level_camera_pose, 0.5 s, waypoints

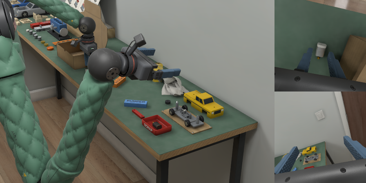R 75 493 1232, 77 20 61, 57 21 -79, 110. L -249 891 2189, 0 100 0, -48 0 88, 37. Base. Camera 935, 0 43 90, 100 0 0
R519623558577520561557521421110 L438723797500600500452500588037 B500500500

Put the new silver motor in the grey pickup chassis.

L438729798500600500452500588037
